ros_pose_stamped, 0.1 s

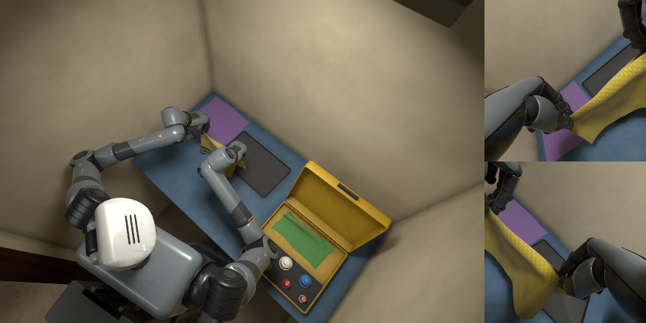R 540 24 184, 0 1 -100, 100 -4 0, 0, tips 17 43 122, 24 58 125, 6 54 123, -14 43 56. L 582 211 182, 0 1 -100, -96 30 0, 0, tips 17 -41 124, 24 -55 125, 6 -52 125, -14 -43 56. Camera 102 -263 1261, 37 21 -91, 50 -87 0
right_pose: {position: {x: 0.5399, y: 0.0238, z: 0.1840}, orientation: {x: -0.719, y: -0.695, z: -0.005, w: 0.005}}
right_gripper: {position: 0.0000}
right_thumb: {thumb_x: 0.0167, thumb_y: 0.0433, thumb_z: 0.1218}
right_index: {index_x: 0.0244, index_y: 0.0576, index_z: 0.1246}
right_middle: {middle_x: 0.0056, middle_y: 0.0545, middle_z: 0.1234}
right_ring: {ring_x: -0.0135, ring_y: 0.0427, ring_z: 0.0563}
left_pose: {position: {x: 0.5815, y: 0.2113, z: 0.1824}, orientation: {x: -0.593, y: 0.805, z: 0.003, w: 0.002}}
left_gripper: {position: 0.0000}
left_thumb: {thumb_x: 0.0171, thumb_y: -0.0411, thumb_z: 0.1244}
left_index: {index_x: 0.0242, index_y: -0.0548, index_z: 0.1254}
left_middle: {middle_x: 0.0056, middle_y: -0.0517, middle_z: 0.1254}
left_ring: {ring_x: -0.0135, ring_y: -0.0427, ring_z: 0.0564}

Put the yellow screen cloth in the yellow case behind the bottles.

right_pose: {position: {x: 0.5352, y: -0.0052, z: 0.1841}, orientation: {x: -0.722, y: -0.691, z: -0.005, w: 0.004}}
right_thumb: {thumb_x: 0.0213, thumb_y: 0.0710, thumb_z: 0.1072}
right_index: {index_x: 0.0225, index_y: 0.0391, index_z: 0.1166}
right_middle: {middle_x: 0.0056, middle_y: 0.0411, middle_z: 0.1157}
right_ring: {ring_x: -0.0134, ring_y: 0.0423, ring_z: 0.0568}
left_pose: {position: {x: 0.5769, y: 0.1815, z: 0.1829}, orientation: {x: -0.593, y: 0.805, z: 0.002, w: 0.002}}
left_thumb: {thumb_x: 0.0219, thumb_y: -0.0782, thumb_z: 0.1049}
left_index: {index_x: 0.0224, index_y: -0.0351, index_z: 0.1165}
left_middle: {middle_x: 0.0056, middle_y: -0.0335, middle_z: 0.1142}
left_ring: {ring_x: -0.0133, ring_y: -0.0420, ring_z: 0.0571}
